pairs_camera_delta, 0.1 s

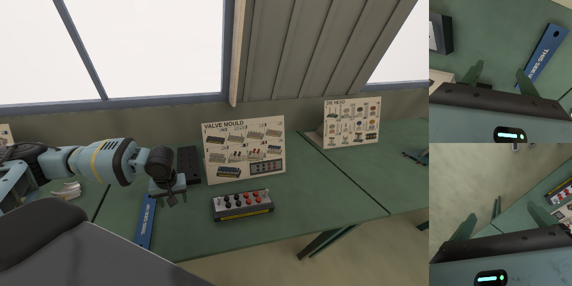R 466 125 159, 0 79 62, -94 -21 27, 110. L -151 216 531, 0 79 62, -97 14 -18, 72. Base. Head 20 38. Camera 598, 0 -79 -61

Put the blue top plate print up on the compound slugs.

R: position x=+0 y=+0 z=+0 | L: position x=-51 y=+12 z=-2 rotation rx=-0.5 ry=+0.5 rz=+1.0 grip=+10 | base forward=+0 left=+0 turn_left=+0.0
